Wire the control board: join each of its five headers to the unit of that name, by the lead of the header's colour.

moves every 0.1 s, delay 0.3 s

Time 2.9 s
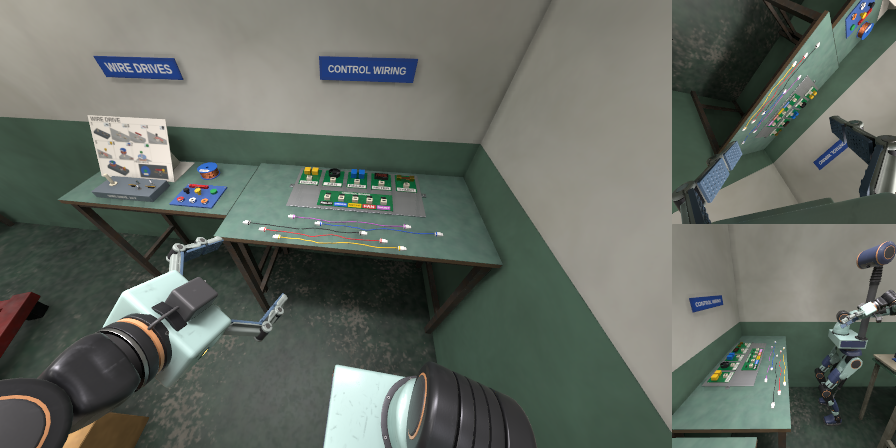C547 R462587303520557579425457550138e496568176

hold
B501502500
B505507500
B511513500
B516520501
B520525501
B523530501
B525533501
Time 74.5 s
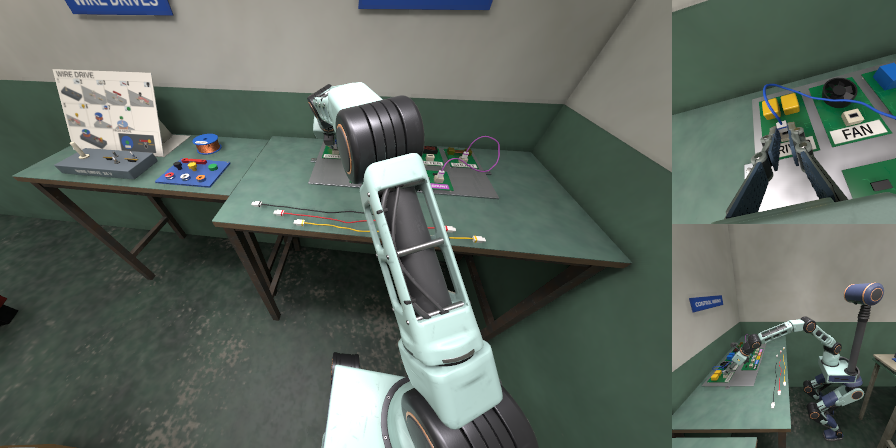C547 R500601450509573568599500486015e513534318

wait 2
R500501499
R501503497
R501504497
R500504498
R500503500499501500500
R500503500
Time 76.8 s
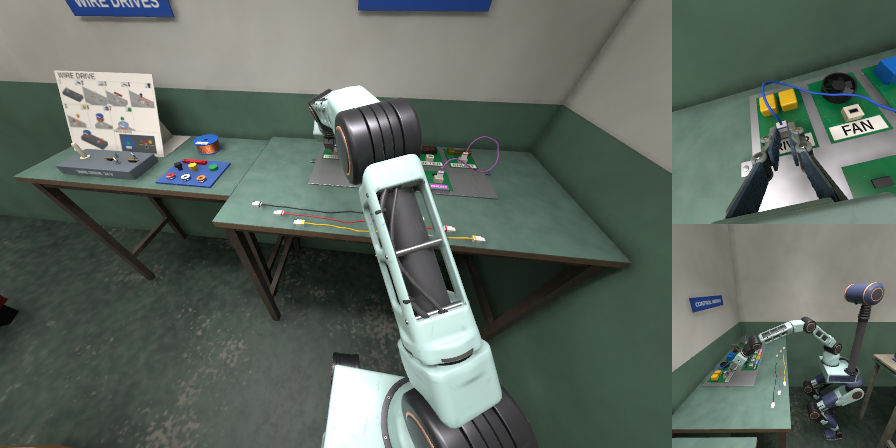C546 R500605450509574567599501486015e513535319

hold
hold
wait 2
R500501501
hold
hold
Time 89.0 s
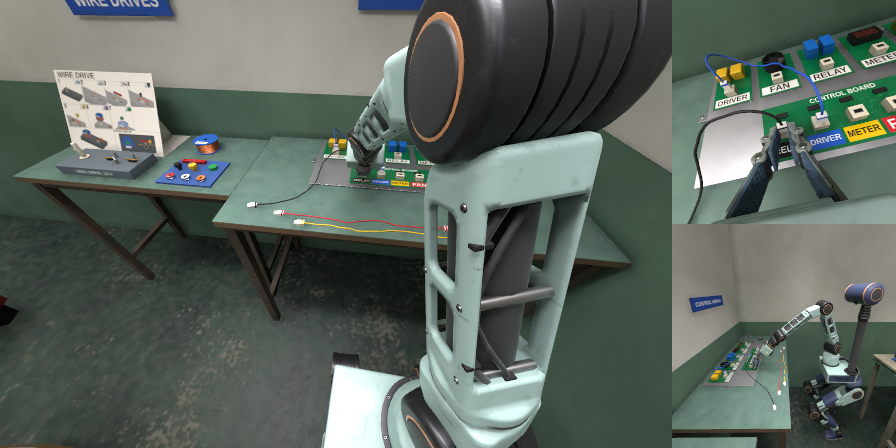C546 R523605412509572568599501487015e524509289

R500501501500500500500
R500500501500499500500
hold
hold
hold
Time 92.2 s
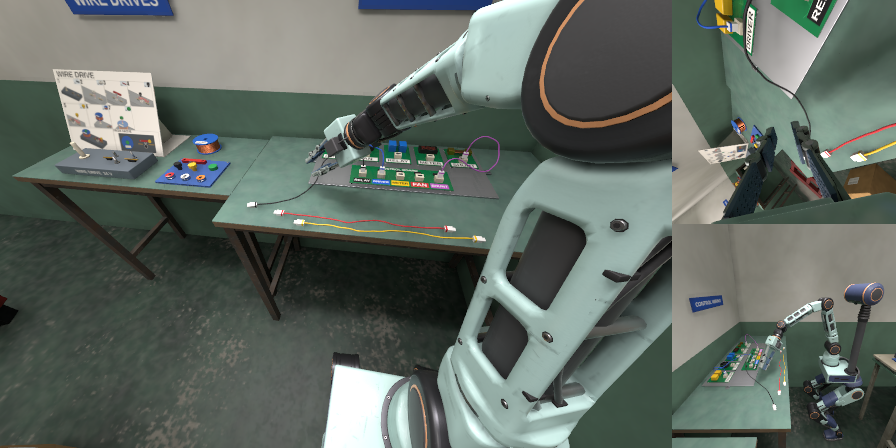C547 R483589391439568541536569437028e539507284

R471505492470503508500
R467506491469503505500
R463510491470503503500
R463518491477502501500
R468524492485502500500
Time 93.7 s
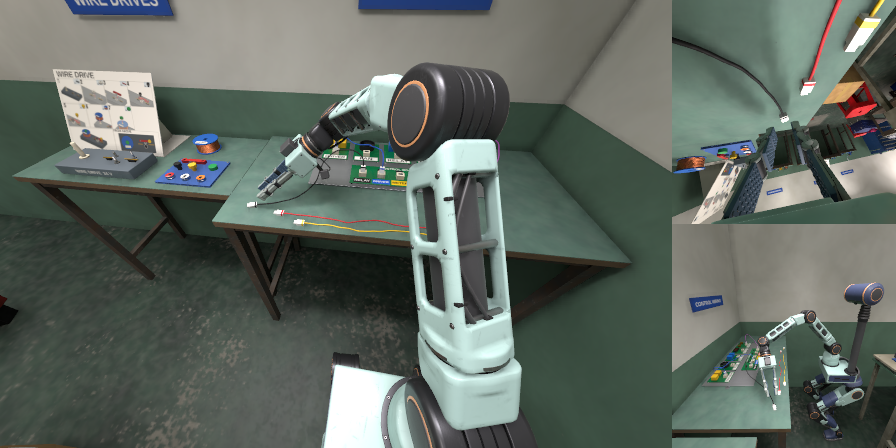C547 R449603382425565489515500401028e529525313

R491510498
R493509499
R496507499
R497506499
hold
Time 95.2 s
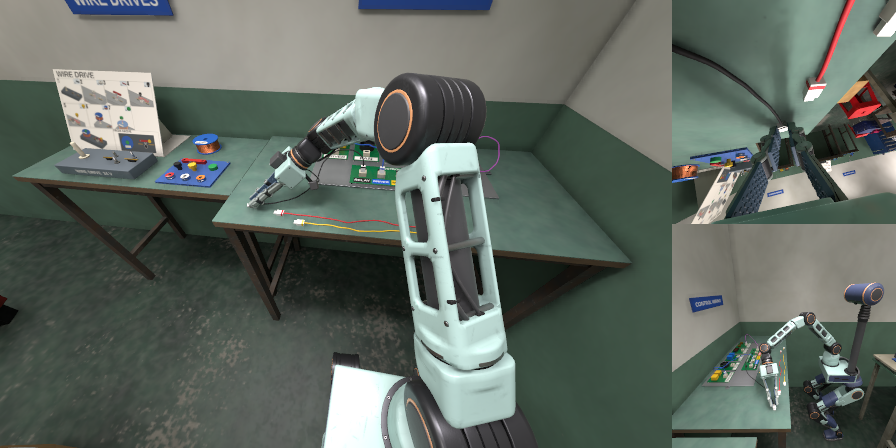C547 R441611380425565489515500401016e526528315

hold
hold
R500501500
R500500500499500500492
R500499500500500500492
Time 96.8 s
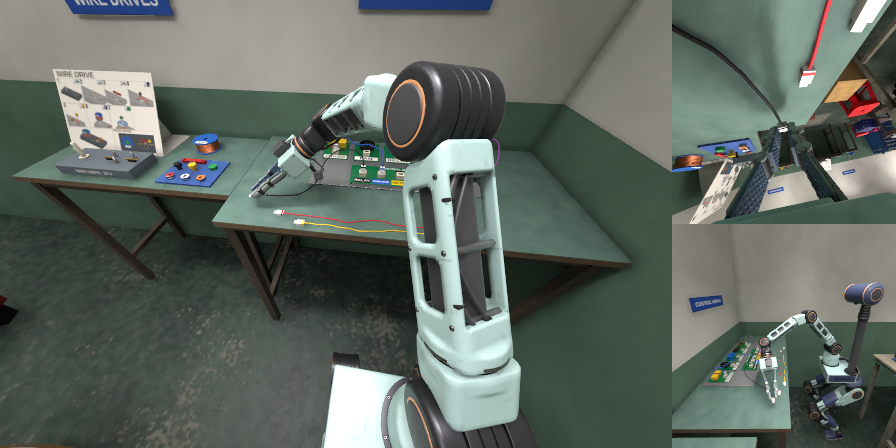C547 R447597382424565491514503401015e529523310

R543453519523498498500
R544453518527497495500
R544453519528497492500
R545454520528497490500
R546457521527496487500
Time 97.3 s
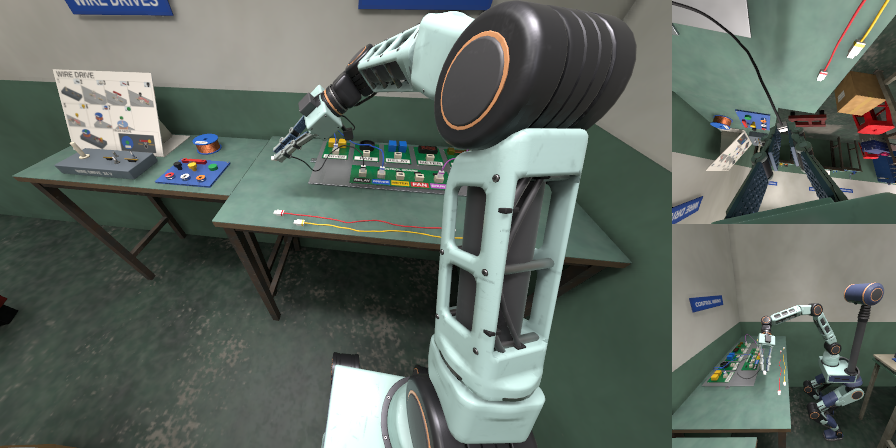C547 R469572391427567513519538410015e537512296

R548463523525496485500
R552467526524496483500
R555474529522496481500
R556480531520495479500
R556488533518496478500
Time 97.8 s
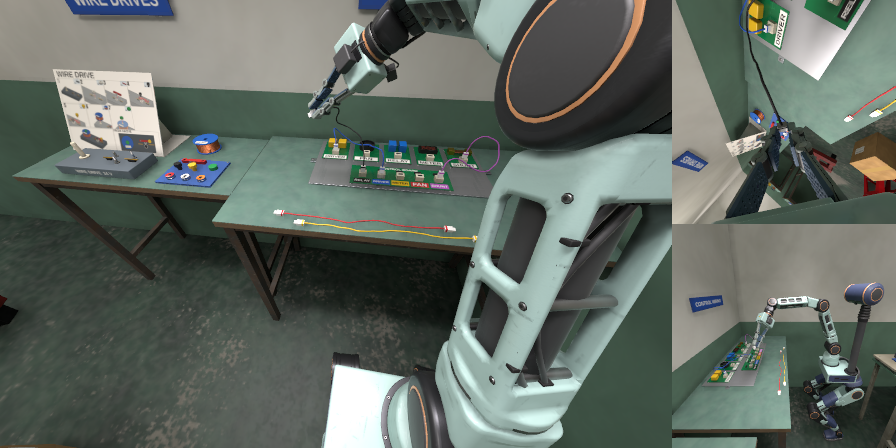C547 R495549403442570542539569439015e540507286

R558494535517496477500
R557497535517496476500
R558500535516497475500
R557502534513497474500
R556505535511497472500
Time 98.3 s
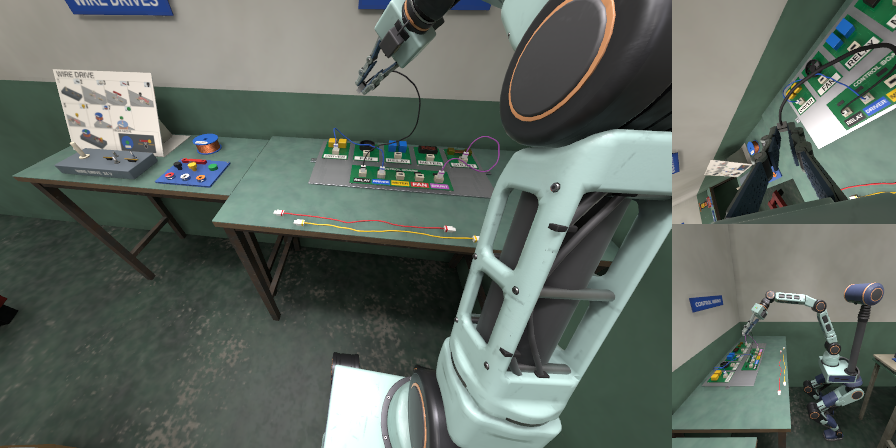C547 R524543419465572560569563465015e543509290

R551515533507496473500
R542526527504496476500
R529538519500497480500
R515548510497497483500
R505552504495498487500
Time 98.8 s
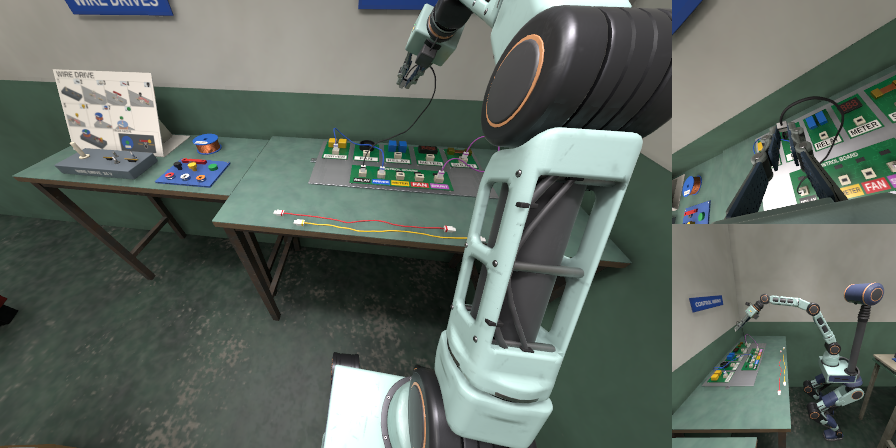C547 R555549438496569572595524482015e546516301

R501554501494498491500
R500554501494499495500
R500553500495499497500
R499551500
R500546500498500500500
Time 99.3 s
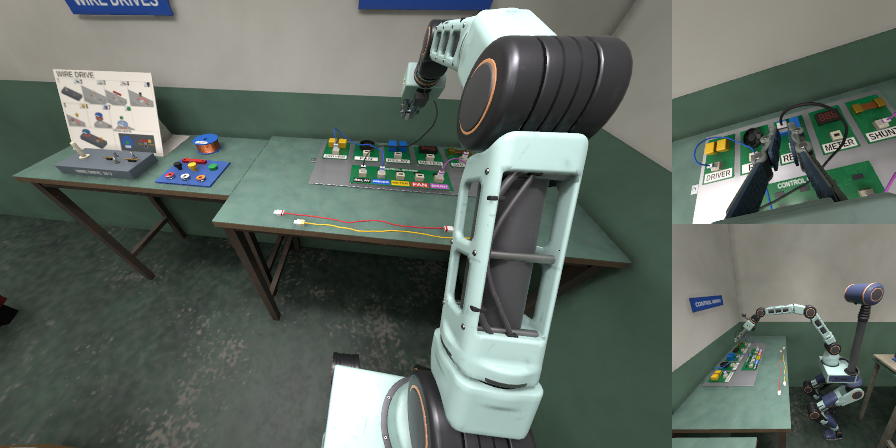C547 R560576441509574567599501486015e543520307

R500537501
R500524500
R500511499
R500503500
hold
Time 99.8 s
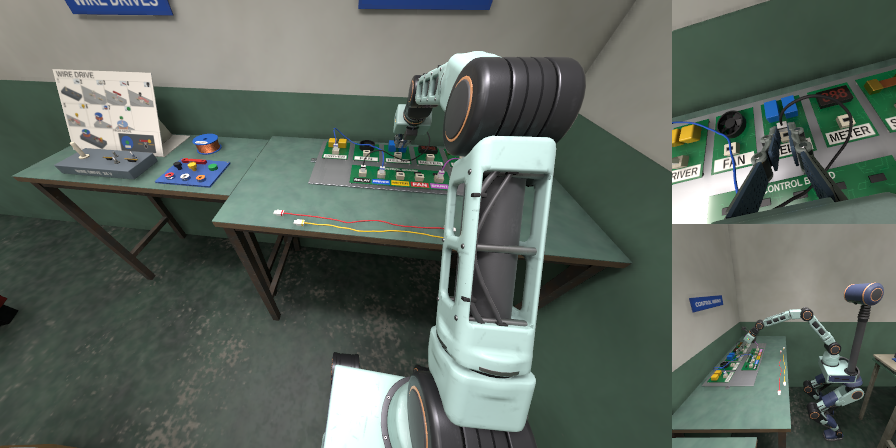C547 R560598441509576564599499486015e543523312

R500500500
hold
hold
R500501499
R500503499
R500504499
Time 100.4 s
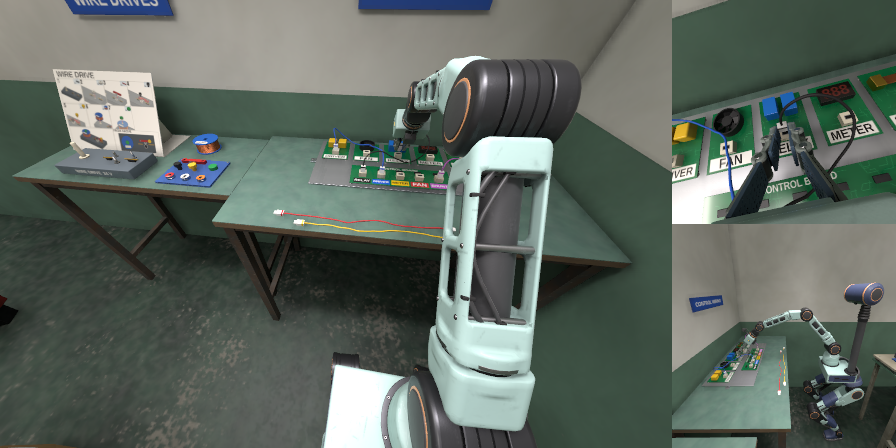C547 R560599441509576564599500486015e543524312

R500505500
R500504500
R500504500
R500503500
R500504500
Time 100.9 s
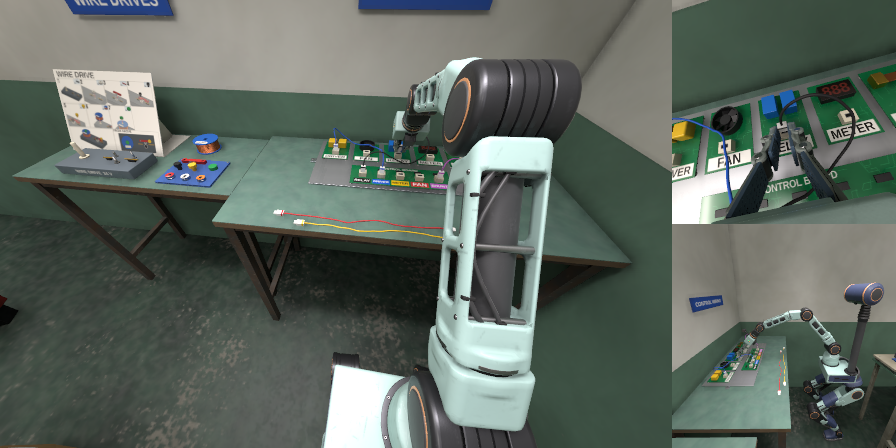C547 R560601441509576564599500486015e543524312

R500505500
R500506500
R500508500499500500500
R500510500498500500500
R500512500
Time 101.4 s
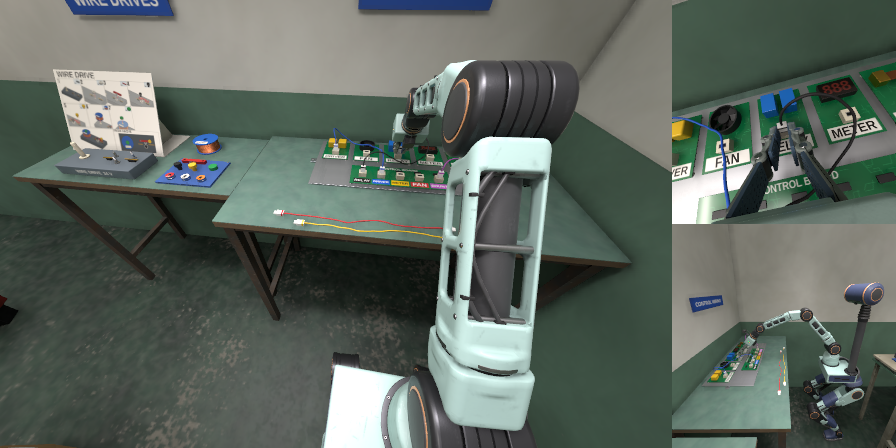C547 R560602441509576564599500486015e543524312

R500514499497500501500
R500516499
R500518499496500500500
R500520499495500500500
R500522499
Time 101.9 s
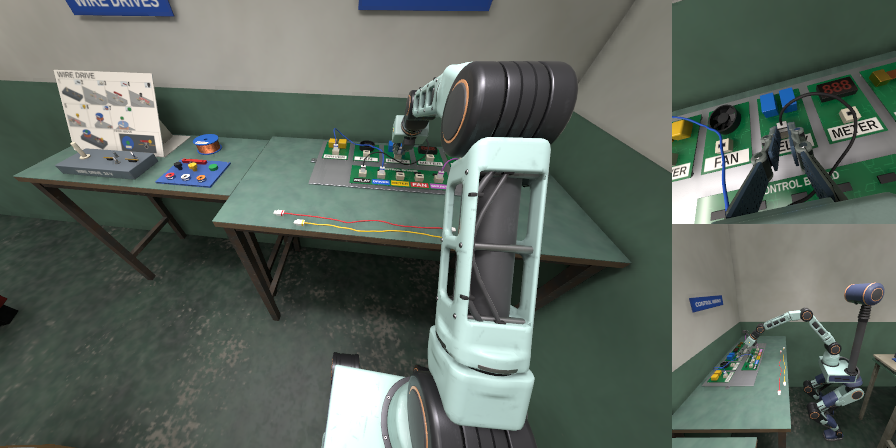C546 R560603441509576565599500486015e543524313

R501521499495500501500
R500522498
R500524498494500501500
R500502502499500500500
hold
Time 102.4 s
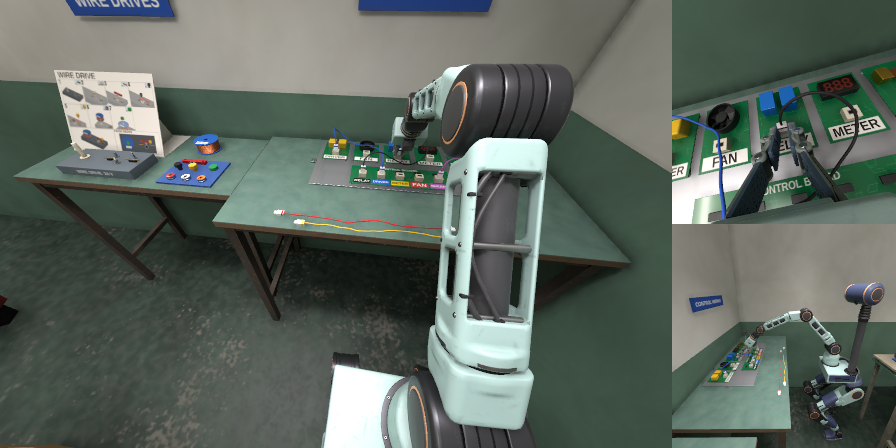C546 R560604442509576564599500486015e544525314

R500501502500500500500
hold
hold
hold
R500500500500500500500
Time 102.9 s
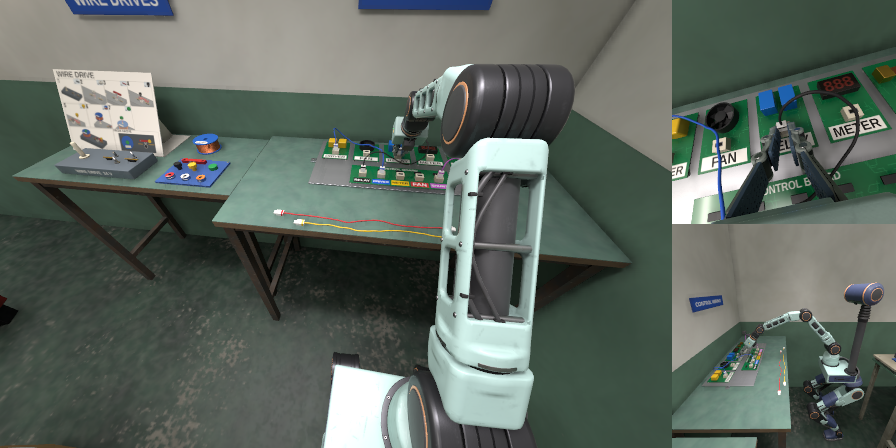C547 R560605441509577564599500486015e543525313

hold
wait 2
R500500501500500500513
hold
R500501500
hold
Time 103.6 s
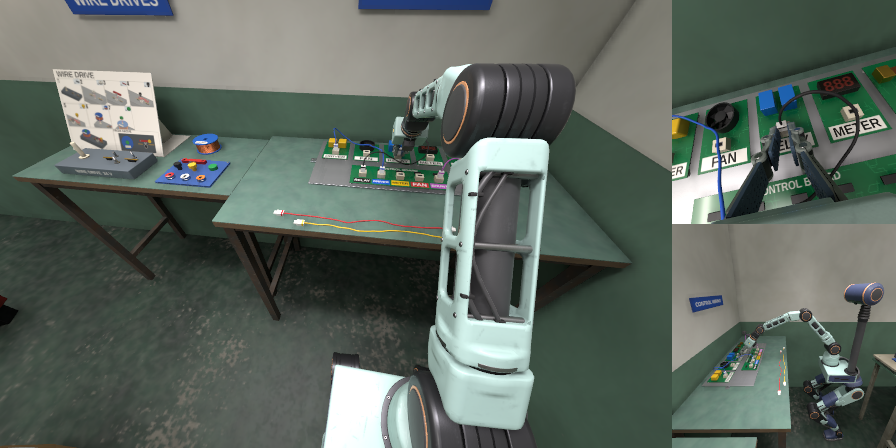C547 R560605441509577564599500486015e543525313

hold
hold
R500491499
R500480498
R500466496
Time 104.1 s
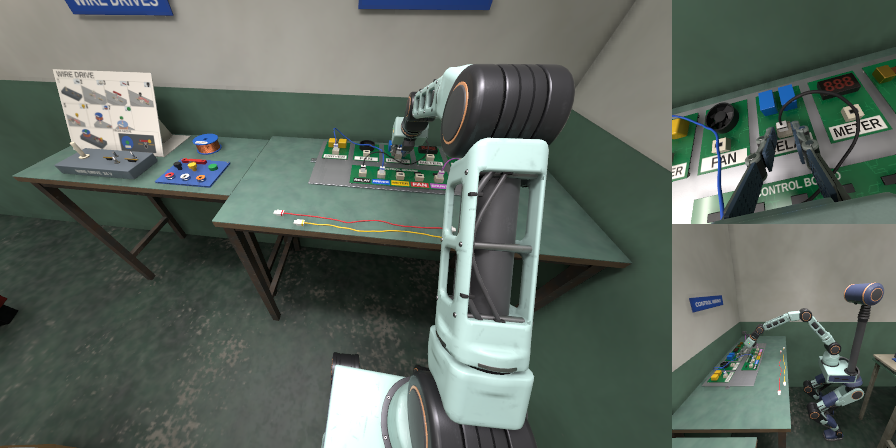C547 R560605441509577564599500486028e543525313

R499457494
R499448493500500499500
R499445492500499498500
R499444492499497494500
R500444491498496489500
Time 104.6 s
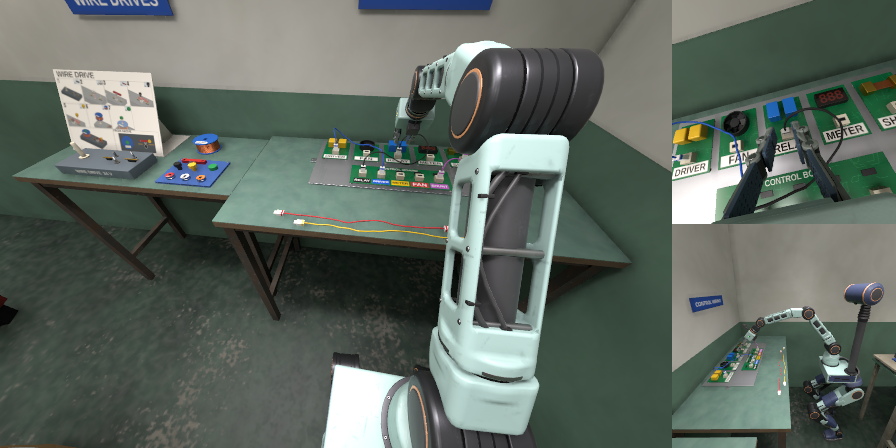C547 R559586439509576564599500486028e543520307

R499446489497493482500
R500449484495490477500
R501456474492489473500
R503467462489489472500
R503483454486489472500
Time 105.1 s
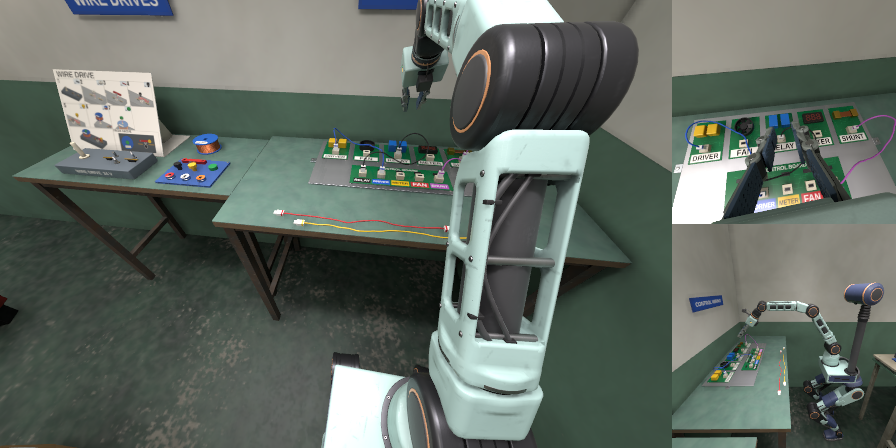C547 R559556432521576562597474498028e539516302

R505495449484489473500
R504505448481489475500
R504510448478490477500
R503518451476490479500
R502524453475490480500
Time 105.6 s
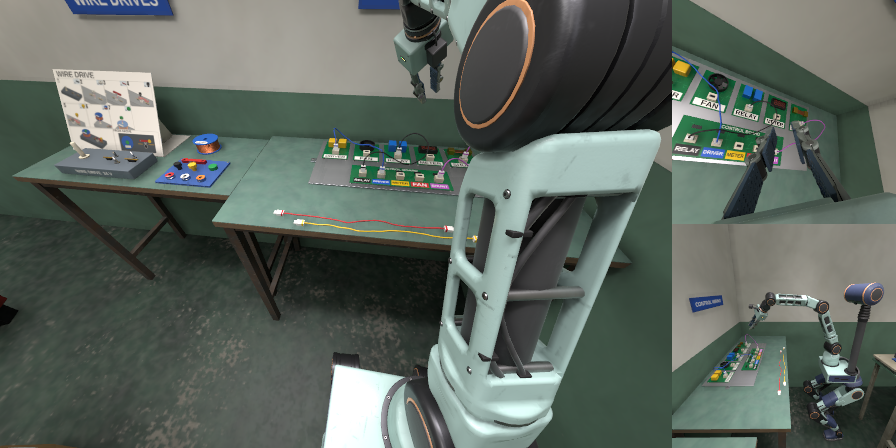C547 R561547408547573550569434530028e533507286

R501530457473490482500
R500535461471491485500
R500539464470492488500
R500542466469491490500
R500543468468491492500
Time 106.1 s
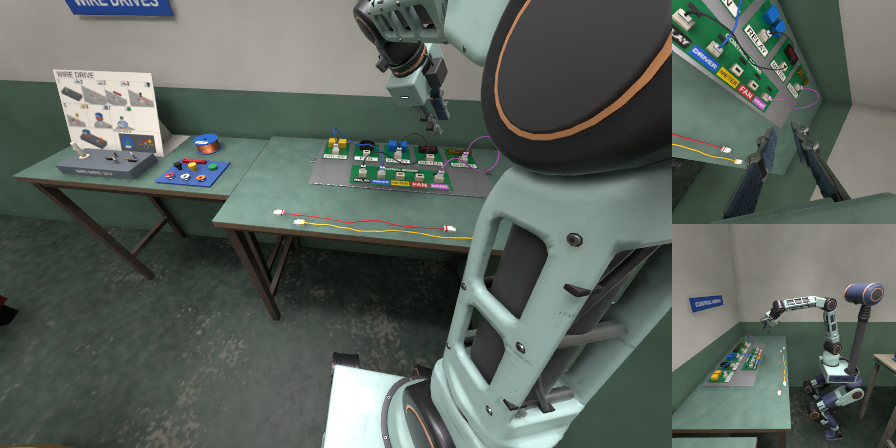C547 R562560383566570527536439571028e532505278

R500544467468492495500
R500548465471494498500
R503550466477495499500
R507548473485497500500
R511542483492499501500
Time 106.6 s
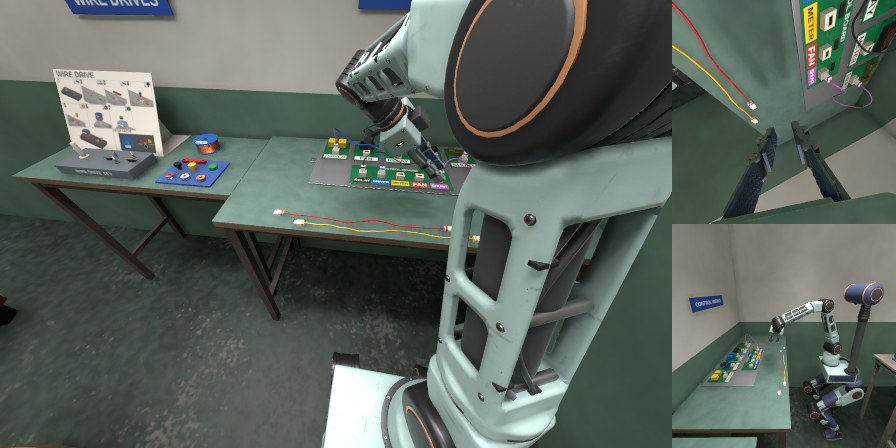C547 R562583365573568498516485598028e529507284

R511530491
R508520496
R504510499
hold
R500500500
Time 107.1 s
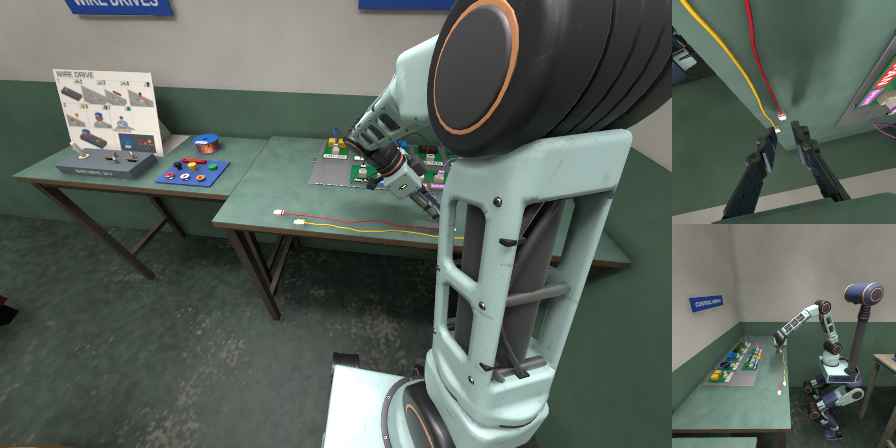C547 R567603356573567490513500599028e529509289

hold
R501501500
R506504499
R512508498500500500495
R515511498
R514511498
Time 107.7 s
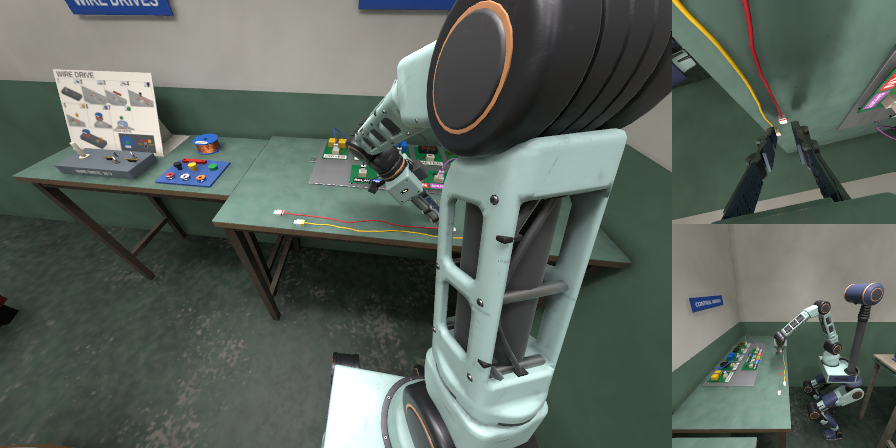C547 R568604356573568490513500599028e529509290

R511510498
R506508499
R504507500
R503506500
R502504499
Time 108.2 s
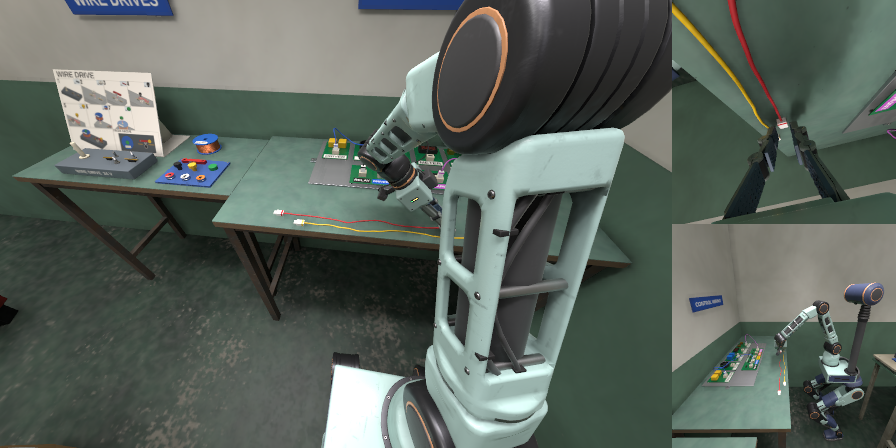C547 R575610355573568490514500599023e531510291

hold
hold
R500499501500500500477
hold
R500500500
hold
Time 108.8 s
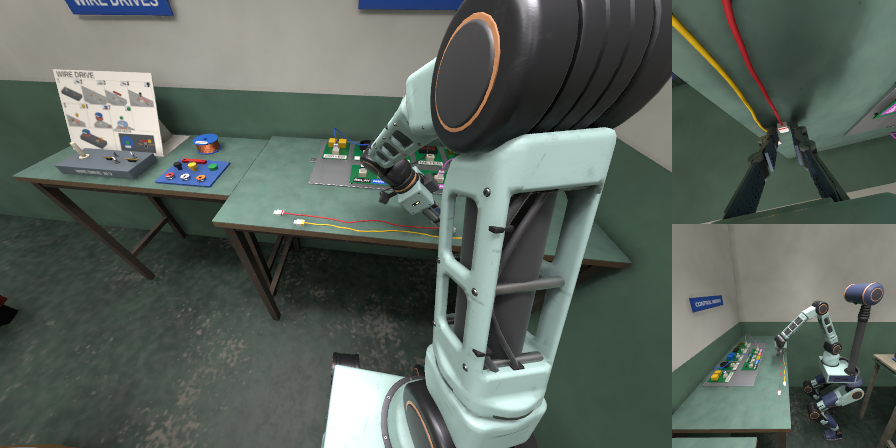C547 R576611355573568490513500599023e531510292

hold
hold
hold
hold
R497491500
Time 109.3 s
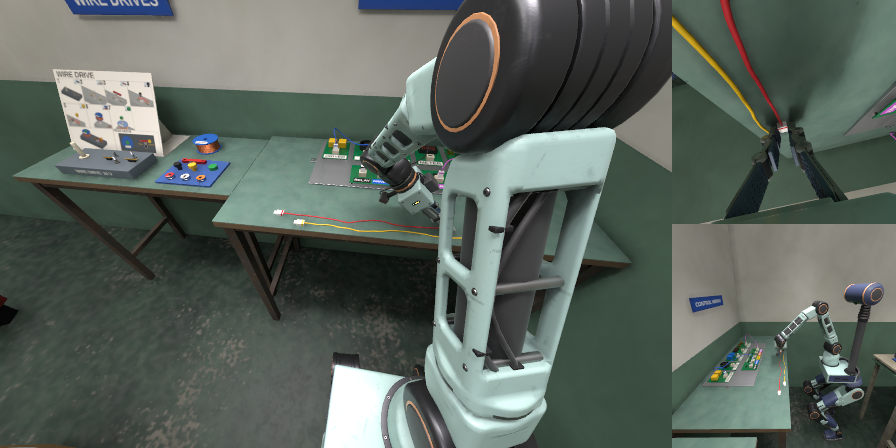C547 R576611355573568490513500599015e531510292

R494480502502500500500
R492470507511502500500
R491466512521505500500
R493470514528508501500
R496476515531509503500
R498481516532509506500
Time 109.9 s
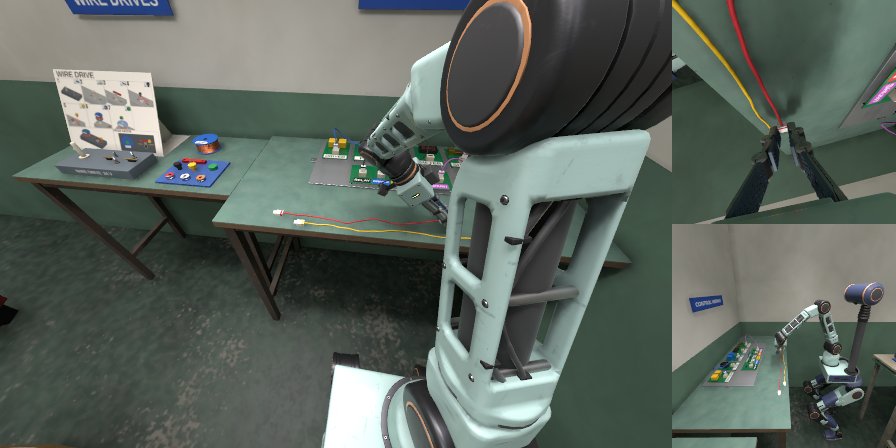C547 R573602357573569496516489598015e531507283

R499482517531509509500
R500484518530509512500
R500484519530509514500
R500485520529509517500
R499487520527509519500
